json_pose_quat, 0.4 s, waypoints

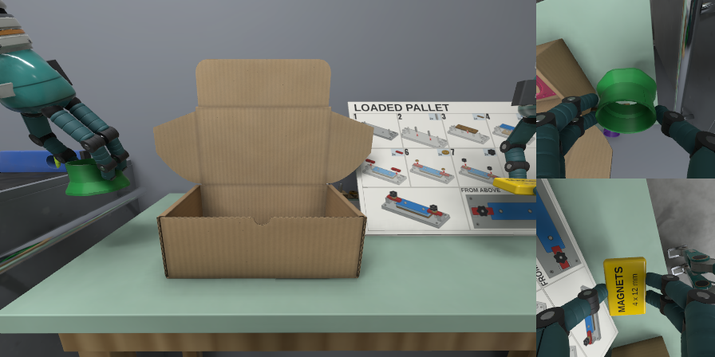R 483 -375 996, -1 0 -100, -96 27 1, 39, tips 0 -27 145, 12 28 146, -12 28 146. L 509 264 1015, 42 -13 -90, 29 96 -1, 61, tips 0 40 145, 12 -39 146, -12 -37 147. Base. Head 0 14. Camera 201 0 1072, 97 0 -25, 0 -100 0
{"right": {"position": [0.483, -0.375, 0.996], "rotation": [0.003, 0.606, -0.796, -0.001], "gripper": 0.039, "thumb": [0.000, -0.027, 0.145], "index": [0.012, 0.028, 0.146], "middle": [-0.012, 0.028, 0.146]}, "left": {"position": [0.509, 0.264, 1.015], "rotation": [0.222, 0.142, 0.964, -0.036], "gripper": 0.061, "thumb": [0.000, 0.040, 0.145], "index": [0.012, -0.039, 0.146], "middle": [-0.012, -0.037, 0.147]}, "base": [0.000, 0.000, 0.000], "head": [0.001, 0.251]}

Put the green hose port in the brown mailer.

{"right": {"position": [0.497, -0.223, 0.996], "rotation": [0.003, 0.401, -0.916, -0.001], "gripper": 0.024, "thumb": [0.000, 0.001, 0.133], "index": [0.012, 0.004, 0.138], "middle": [-0.012, 0.004, 0.138]}, "left": {"position": [0.505, 0.265, 1.017], "rotation": [0.218, 0.116, 0.968, -0.031], "gripper": 0.046, "thumb": [0.000, 0.009, 0.136], "index": [0.012, -0.013, 0.141], "middle": [-0.012, -0.011, 0.141]}, "head": [0.004, 0.251]}
